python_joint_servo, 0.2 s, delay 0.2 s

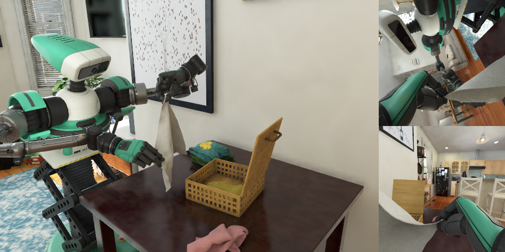R joints 102 52 -91 121 15 -46 116, 608 -24 946, 44 60 -67, 88 -14 45, 0, tips 13 41 125, 24 51 126, 3 49 127, -10 43 56, -22 42 51. L joints 107 61 -65 98 151 -74 -126, 504 111 1108, 49 -75 -45, 84 55 0, 0, tips 13 -39 125, 25 -48 125, 7 -47 125, -10 -43 56, -22 -42 51. Torso joints 138. Camera 1264 -603 1352, -63 71 -32, 75 66 -3
right.servo_j([1.781, 0.913, -1.587, 2.117, 0.266, -0.804, 2.026])
right.gripper.move(0.000)
right.move_thumb(0.013, 0.041, 0.125)
right.move_index(0.024, 0.051, 0.126)
right.move_middle(0.003, 0.049, 0.127)
right.move_ring(-0.010, 0.043, 0.056)
right.move_little(-0.022, 0.042, 0.051)
left.servo_j([1.876, 1.070, -1.139, 1.708, 2.637, -1.296, -2.204])
left.gripper.move(0.000)
left.move_thumb(0.013, -0.039, 0.125)
left.move_index(0.025, -0.048, 0.125)
left.move_middle(0.007, -0.047, 0.125)
left.move_ring(-0.010, -0.043, 0.056)
left.move_little(-0.022, -0.042, 0.051)
torso.move(0.138)

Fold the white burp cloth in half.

right.servo_j([1.980, 0.896, -1.669, 2.009, 0.674, -0.712, 1.656])
right.move_thumb(0.017, 0.062, 0.118)
right.move_index(0.021, 0.041, 0.122)
right.move_middle(0.005, 0.038, 0.121)
right.move_little(-0.021, 0.041, 0.051)
left.servo_j([1.772, 1.124, -1.101, 1.733, 2.664, -1.279, -2.319])
left.move_thumb(0.017, -0.060, 0.117)
left.move_index(0.021, -0.039, 0.122)
left.move_middle(0.005, -0.040, 0.121)
left.move_ring(-0.011, -0.042, 0.056)
torso.move(0.141)
